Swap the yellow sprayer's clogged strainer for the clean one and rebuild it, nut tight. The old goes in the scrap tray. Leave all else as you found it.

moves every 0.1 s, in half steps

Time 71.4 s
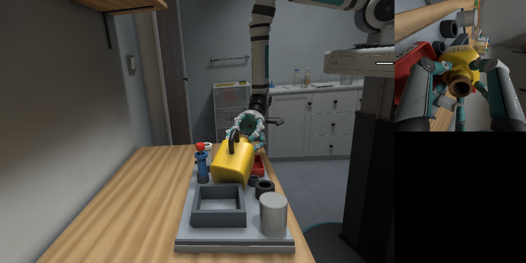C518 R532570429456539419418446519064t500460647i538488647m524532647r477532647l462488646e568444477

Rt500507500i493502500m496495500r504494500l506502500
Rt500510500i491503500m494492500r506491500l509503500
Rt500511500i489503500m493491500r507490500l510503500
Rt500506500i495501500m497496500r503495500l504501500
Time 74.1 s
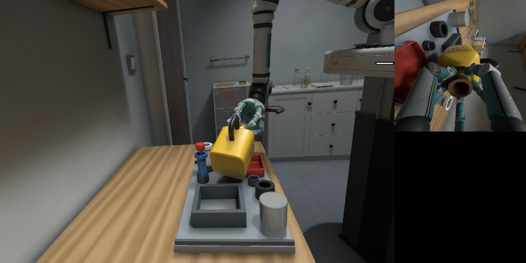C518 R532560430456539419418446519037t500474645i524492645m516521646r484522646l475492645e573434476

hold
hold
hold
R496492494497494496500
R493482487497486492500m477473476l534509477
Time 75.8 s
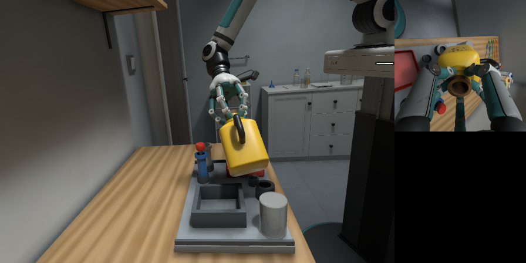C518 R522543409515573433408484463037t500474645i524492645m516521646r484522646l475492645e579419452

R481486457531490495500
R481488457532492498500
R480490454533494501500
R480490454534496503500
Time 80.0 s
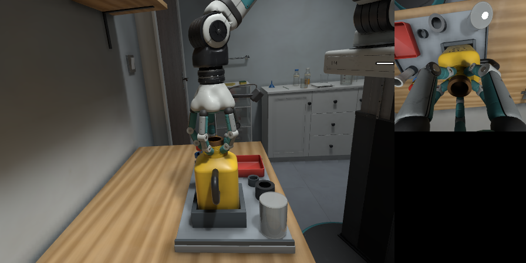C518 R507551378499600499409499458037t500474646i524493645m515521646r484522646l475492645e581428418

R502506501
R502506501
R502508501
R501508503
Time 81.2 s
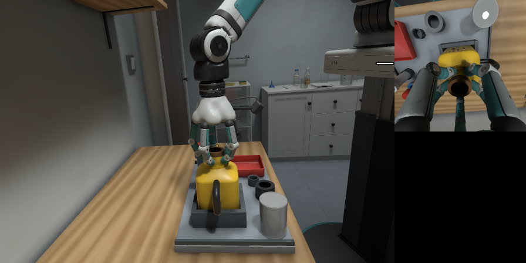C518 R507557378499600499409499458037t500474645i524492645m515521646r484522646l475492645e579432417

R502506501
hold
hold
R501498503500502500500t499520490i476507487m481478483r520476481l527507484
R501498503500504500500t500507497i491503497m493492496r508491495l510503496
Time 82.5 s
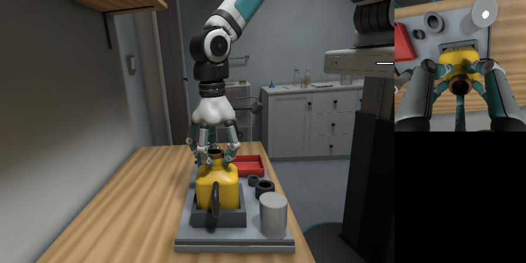C518 R507556378499600500409499460053t500466646i532490646m520528646r480529646l467489646e579432416

R499472502i503499501r499501500
R500486500
hold
hold
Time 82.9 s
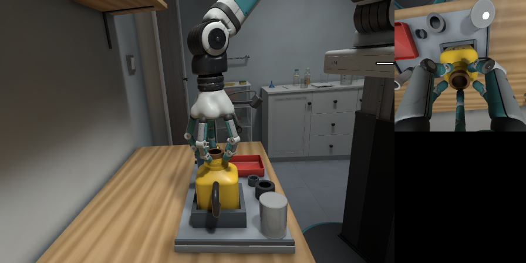C518 R507554378500600500409500459056t500464646i534489646m521529647r479529646l466489646e580431417

R503498504
hold
hold
R501496503
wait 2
R501498503500502500500t500501500i499500500m499499500r500499500l501500500
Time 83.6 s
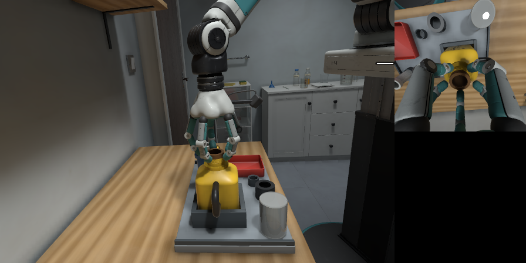C518 R507554378500600500409500459056t500464646i534489646m521529647r479529646l466489646e580431417

R500498504500504500500t500505500i495501500m497496500r503496500l504501500
Rt500508500i492502500m495493500r505493500l508503500
Rt500504500i496502500m497496500r503496500l504502500
Rt500504500i495502500m497496500r503496500l504502500
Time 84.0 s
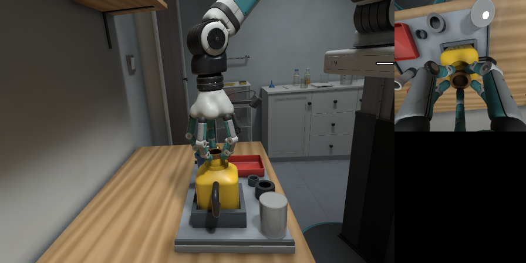C518 R507554378500600500408500460043t500471646i528491647m517524647r483524646l472491646e580431417

Rt500501500i499501500r501499500l501500500
Rt500505498i492502497m495493497r505494497l507502497
Rt500510495i486504493m491488492r509488493l514504493
Rt500513494i483505491m489485491r511485491l517505492
Rr510486492
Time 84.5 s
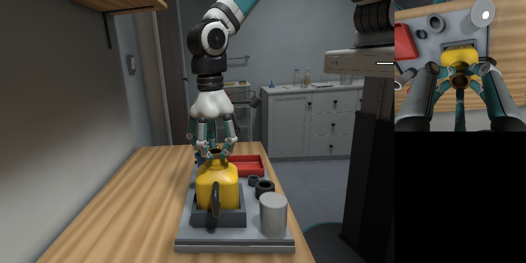C518 R507554378500600500408500460038t500473646i525492645m516522646r484522646l474492645e580431417

R504492502500498500500i485505493
R504488502500496500500
R501482503
R501480503
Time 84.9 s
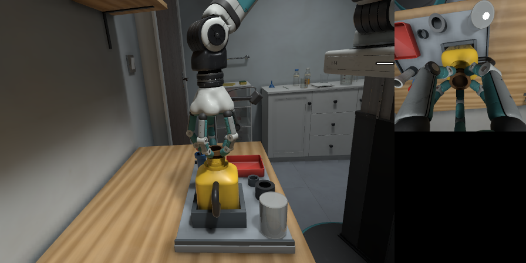C518 R507551378500600500409500459038t500473646i525492645m516522646r484522646l474492645e580430417

R501474503
R501472503
R501470503
R501474503
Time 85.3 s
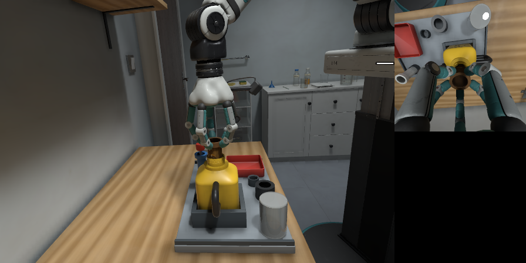C518 R507546378500600500409500459038t500473646i525492645m516522646r484522646l474492645e582427418

R502482501
R502488501
hold
hold
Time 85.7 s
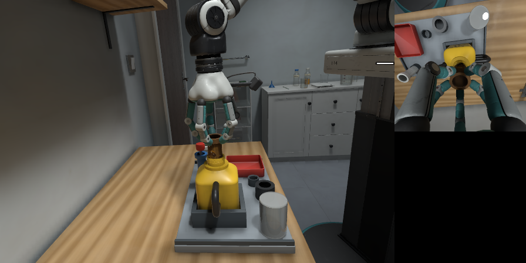C518 R507544378500600500409500459038t500473646i525492645m516522646r484522646l474492645e583426418

hold
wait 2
R501482503
R501466503
R503458504
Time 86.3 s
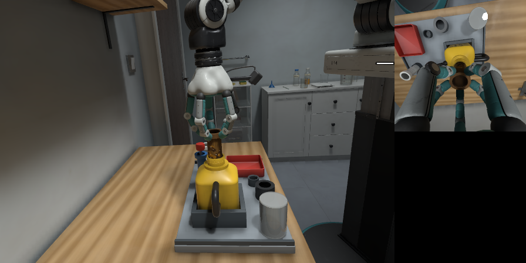C518 R507540378500600500409500459038t500473646i525492645m516522646r484522646l474492645e584425419

R503458504
R501458503
R501460503m490488493r510487493
R501462503
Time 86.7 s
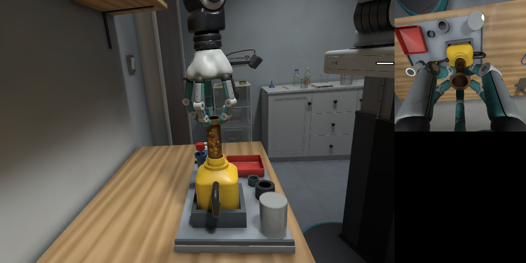C518 R507532378500600500409500459038t500473646i525492645m516522646r484522646l474492645e586421420

R501466503
R501478503
R503488504
R504496502
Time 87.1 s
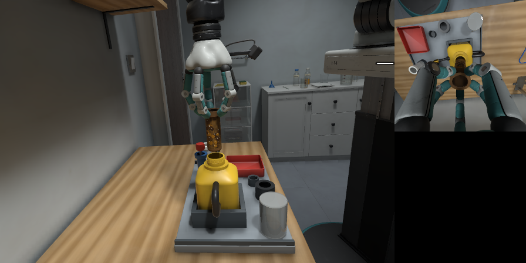C518 R507528378500600500409500459038t500473646i525492645m516522646r484522646l474492645e587419421

hold
hold
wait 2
R503498508
R507498517
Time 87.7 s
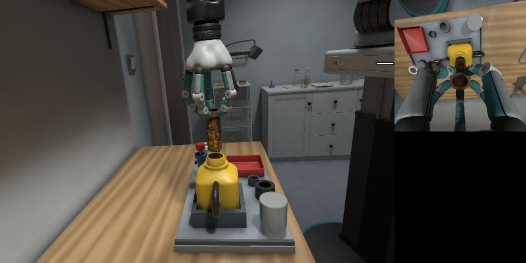C518 R507528378500600500409500459038t500473646i525492645m516522646r484522646l474492645e587419421

R519500538500504500500
R531502563500508500500
R541506583500512500500
R549514596500514500500
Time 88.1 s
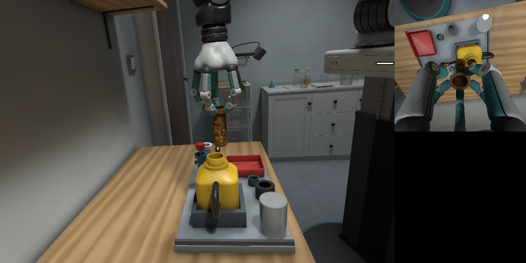C518 R512529390500600500407500464038t500473646i525492645m516522646r484522646l474492645e591413427

R549524598500514500500
R548532597500514500500
R547540595500516500500
R546546592500516500500
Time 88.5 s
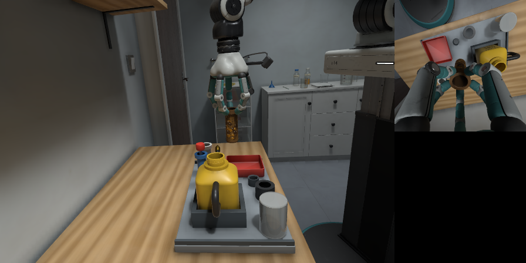C518 R521535408500600500404500472038t500473646i525492645m516522646r484522646l474492645e596407435

R543556588500516500500
R541562583500516500500
R538572572501516498500r511487493
R530576562502512501500
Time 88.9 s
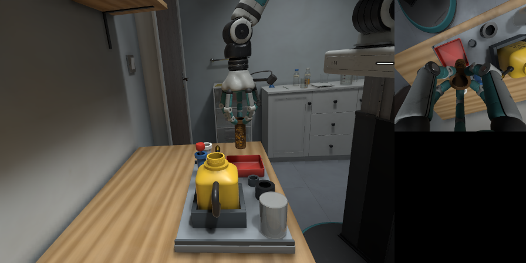C518 R530548426500600499401500484038t500473646i525492645m516522646r484522646l474492645e593408441

R520566541502508501500
R513548520
R505528507500502500500
R503512504
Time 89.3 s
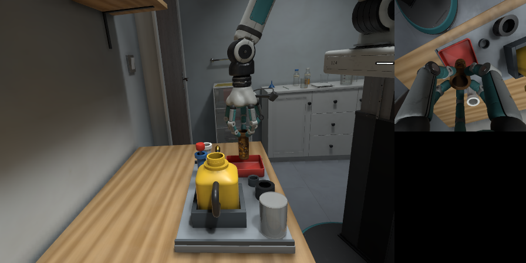C518 R533561433500600500401500490038t500473646i525492645m516522646r484522646l474492645e587412442

hold
R502498501
hold
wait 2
R501516503
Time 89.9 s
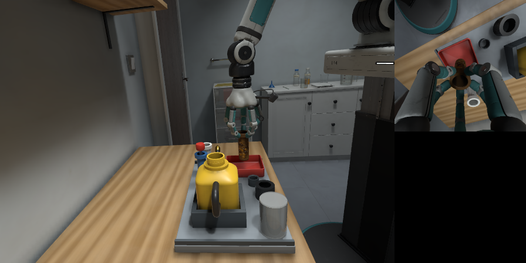C518 R533562433500600500401500490038t500473646i525492645m516522646r484522646l474492645e587413442

R501532503
R502536501
R502530501
R502524501
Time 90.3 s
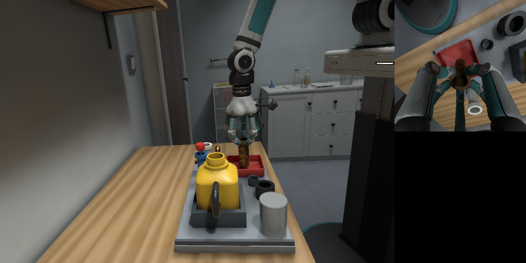C518 R533569433500600500401500490038t500473646i525492645m516522646r484522646l474492645e582417441

R501516503
R501508503
hold
hold
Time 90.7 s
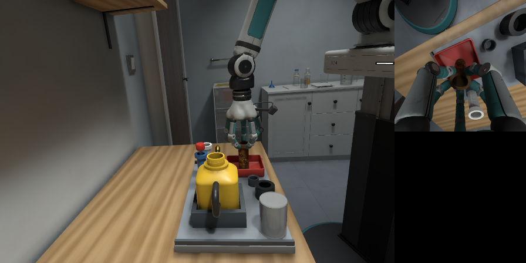C518 R533571433500600500401500490038t500473646i525492645m516522646r484522646l474492645e581419441

hold
Ri486504494r511487492l515505493
hold
hold
R502498501500502500500t500506497i493502497m494494497r506493496l508502497
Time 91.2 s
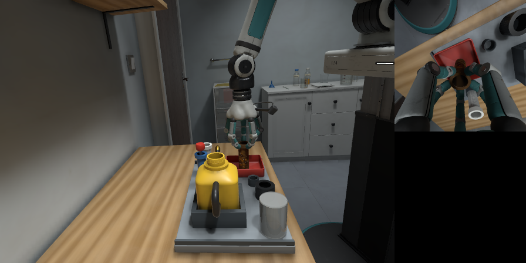C518 R533571433500600500401500490038t500473646i525491646m516522646r484522646l474492645e581419441

R502498501500504500500t500501500i500501500m499500500r500499500l501500500
Rt500499500i501500500m500501500r499500500l499500500
Rr499500500l499500500
Rt500499500m500500499r500501500
Rt500499500i501500500m501501500r500501500l499500500
Rt500495500i505498500m503504500r497504500l495498500
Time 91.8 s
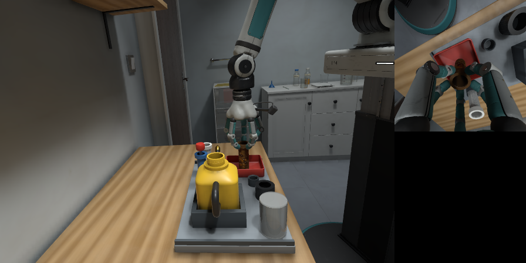C518 R533571433500600500400500491043t500471646i527491646m517524646r482524646l472491646e581419441

Rt500493500i509497500m504506500r496506500l493497500
Ri507498500
R502496501
R502484501
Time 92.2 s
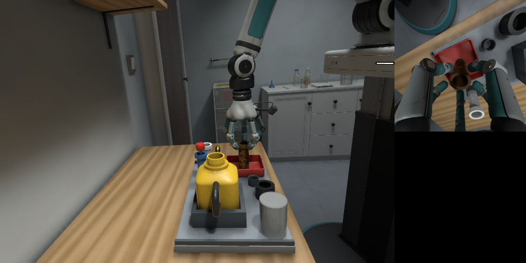C518 R533571433500600500400500491056t500464646i535489646m521529646r479529646l466489646e581419441

R501470503
R488464505
R471468508
R447474512
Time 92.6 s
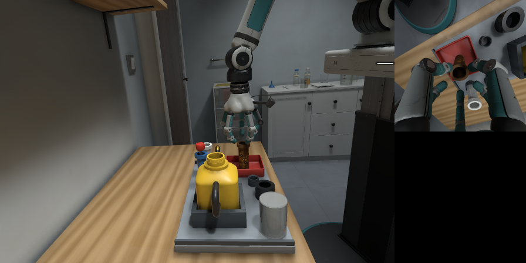C518 R530565434500600500400500491057t500463646i535489646m521530646r478530646l465489646e583416442

R425476516
R410480520
R405486520
R415496518500498500500
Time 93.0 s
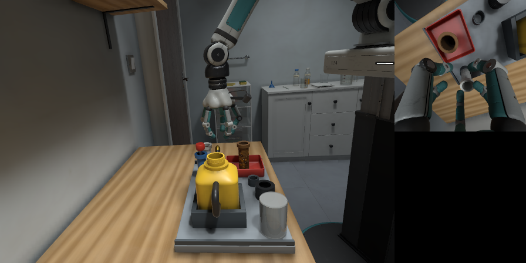C518 R512561437501600500400501491057t500463646i535489646m521530646r478530646l465489646e578421444

R432504515
R459510511
R480514504
R495510502
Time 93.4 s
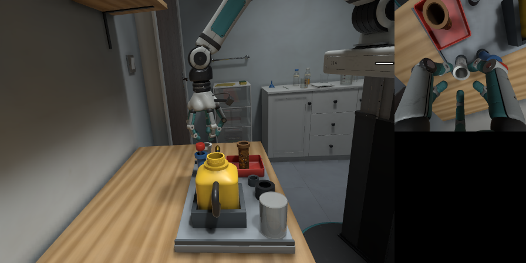C518 R502563439501600500400501491057t500463646i535489646m521530646r478530646l465489646e573428445

R499504502
hold
hold
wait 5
R503500499
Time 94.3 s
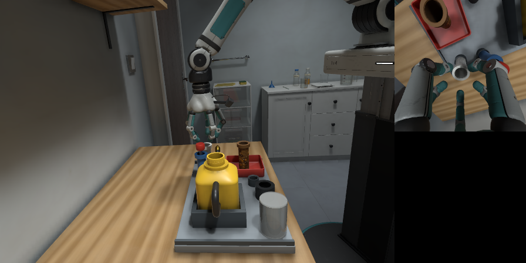C518 R501564439500600500400500491057t500463646i535489646m521530646r478530646l465489646e573429445

hold
hold
hold
R500514500499498502500
R501530498
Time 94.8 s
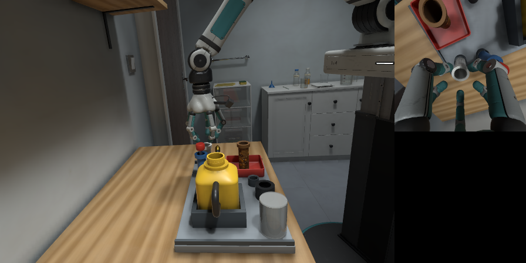C518 R501564439500600500400500490057t500463646i535489646m521530646r478530646l465489646e572429445

R501536498
R500530500
R501518503500500500500
hold
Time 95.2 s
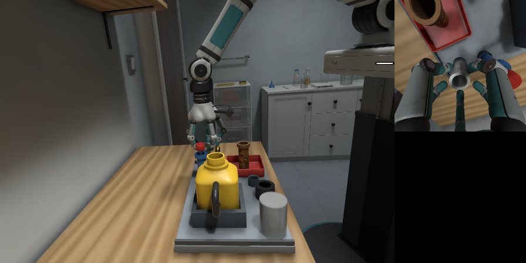C518 R501572438500600500401500490057t500463646i535489646m521530646r478530646l465489646e570434445

R502500501
hold
hold
hold
R501498503500498500500t500503500i498500500m499498500r502497500l502501500
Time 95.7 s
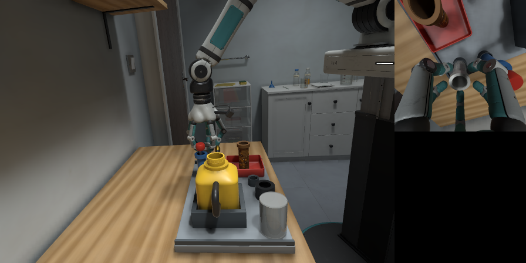C518 R501572438500600500401500490057t500463646i535489646m521530646r478530646l465489646e570434445

R501498503500496500500t500506500i494502500m497495500r504495500l506502500
Rt500509500i491503500m495493500r506492500l509503500
R502498501500498500500t500504500i491503500m495493500r503496500l509503500
Rt500504500i496501500m497497500r503496500l504501500
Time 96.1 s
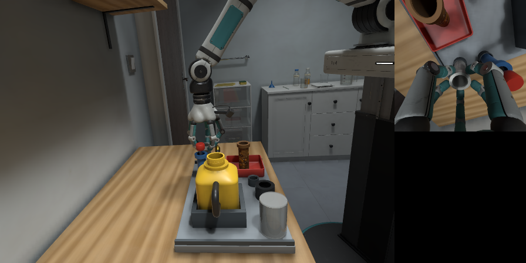C518 R501572438500600500401500488042t500471646i528491646m517524646r483524647l472491646e569434445

Rt500499500i499500500m499500500r501499500l501500500
Rt500505498i494502497m496495497r505493497l507502497
R502496501t500509496i487504494m492489494r509488494l514505494
R502482501t500512495i483506491m490486492r511485491l517506491
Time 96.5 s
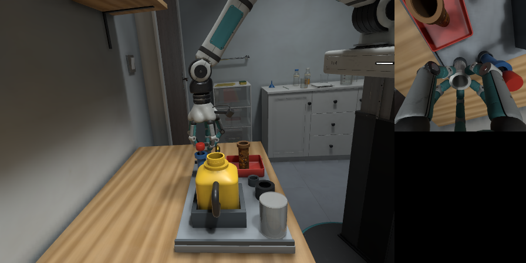C518 R501572438500600500401500488039t500473646i527491646m516522646r484522646l474491646e570434445

R502466501
R504452502
R504442502
R501424498
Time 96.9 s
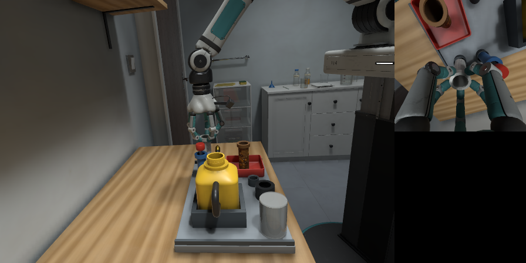C518 R501563438500600500401500487038t500473646i526491646m516522646r485522646l475491646e573428445

R502408492
R502400483500498500500
R504400473500494500500
R505404458500492500500
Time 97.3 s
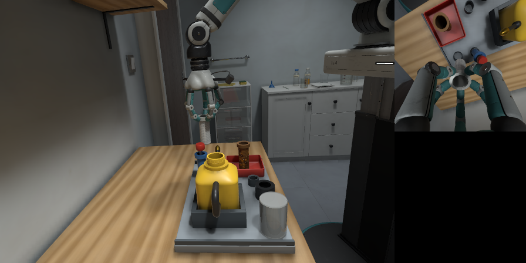C518 R501543435500600500401500486038t500473646i526491646m516522646r485522646l475491646e582417444

R508412444500490500500
R508424430500486500500
R509436419499484497500
R509450411499482497500
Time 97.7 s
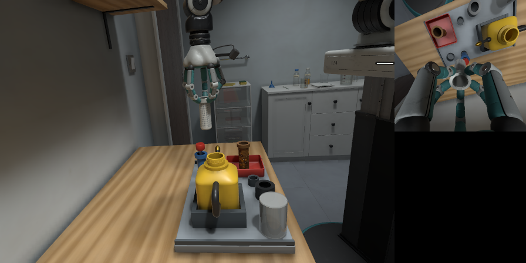C518 R503527420500600500403500476038t500473646i526491646m516522646r485522646l475491646e589412439

R510462404500482500500
R511476401500482500500
R510488398500482500500
R510502398498482499500
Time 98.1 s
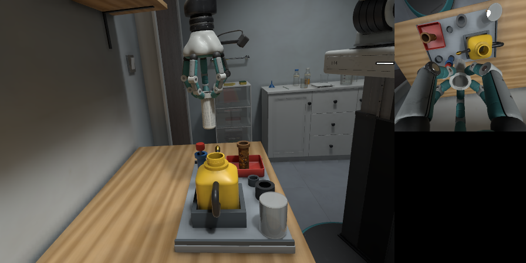C518 R505521399500600501407501463038t500473646i526491646m516522646r485522646l475491646e590412431

R510512402497482501500r509485492
R510524418497484501500
R507530436500488500500
R505532462
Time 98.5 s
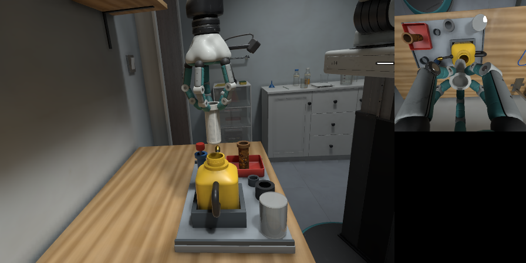C518 R507525381500600500411500454038t500473646i526492646m516522645r485522646l475491646e588418422

R504528484
R503516499497500501500
R501506503
hold
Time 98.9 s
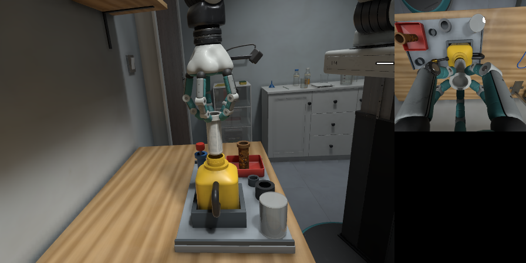C518 R507530378500600500412500452038t500473646i526492646m516522645r485522646l475491646e587420420

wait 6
R503496504
hold
Rt500511495i484506493l515507493
hold
hold
R500500504
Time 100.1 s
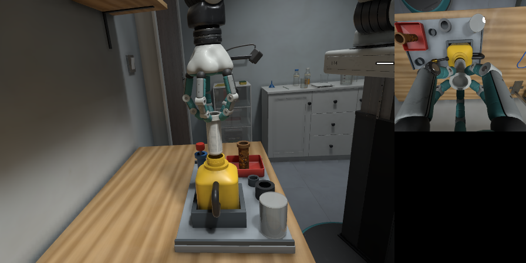C518 R507530378500600500412500452038t500473646i526492646m516522645r485522646l474491646e587420420

R499502506
R500504504
R501506503
R503508504
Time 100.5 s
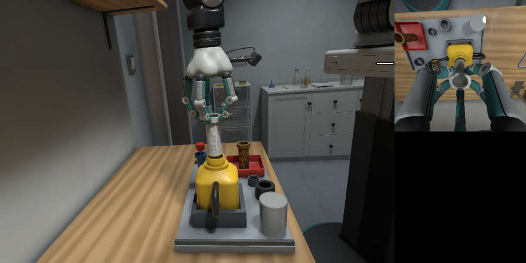C518 R507532378500600500412500452038t500473646i526492646m516522645r485522646l474491646e586421420

R503508504
R503508504
R501508503
R501506503
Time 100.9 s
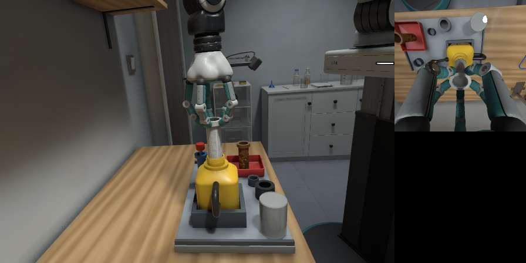C518 R507534378500600500412500452038t500473646i526492646m516522645r485522646l474491646e586421420

hold
hold
hold
R503518504
R504542502
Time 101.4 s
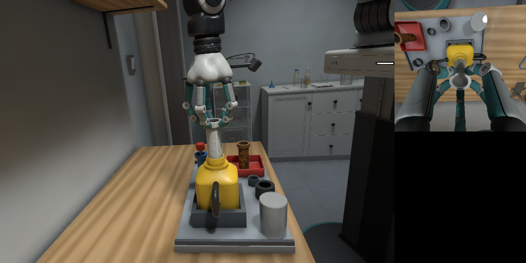C518 R507536378500600500412500452038t500473646i526492646m516522645r485522646l474491646e585422420

R502558501
R502560501
R503556504
R503548504
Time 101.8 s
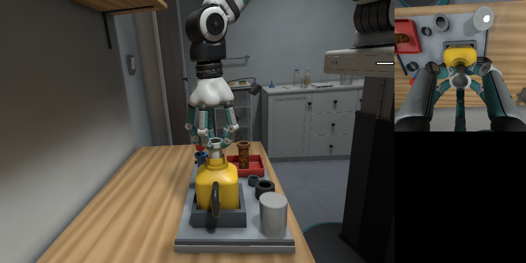C518 R507549378500600500412500452038t500473646i526492646m516522645r485522646l474491646e581428418

R503534504
R502520501
R504510502
hold
